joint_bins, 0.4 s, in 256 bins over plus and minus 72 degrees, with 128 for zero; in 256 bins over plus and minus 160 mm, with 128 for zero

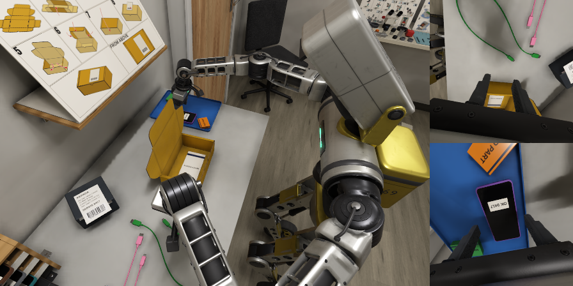R joints 87 26 -97 42 -88 75 -162, 634 -274 60, 14 0 -99, 2 100 0, 83. L joints 64 59 -45 111 -94 100 -44, 438 254 179, 17 -20 -96, 98 1 17, 41. Torso joints 383. Base. Camera 301 491 770, 14 -64 -75, -96 -26 5

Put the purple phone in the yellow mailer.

122 121 129 114 128 123 121 186 128 128 128 128 128 128 128 94 128 128 128 128
